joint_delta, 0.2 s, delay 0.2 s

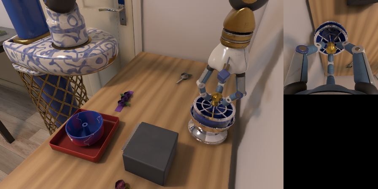R joints 22 59 26 59 -24 68 -145, 658 -96 944, -1 0 -100, -84 54 1, 36, tips 0 -27 147, 22 13 146, -23 13 147. Torso joints 582. Base. Camera 643 -525 1256, -35 70 -62, 90 43 -3

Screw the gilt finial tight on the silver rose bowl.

R500500499502500497500484t500511500i492495500m509495500 B500500500
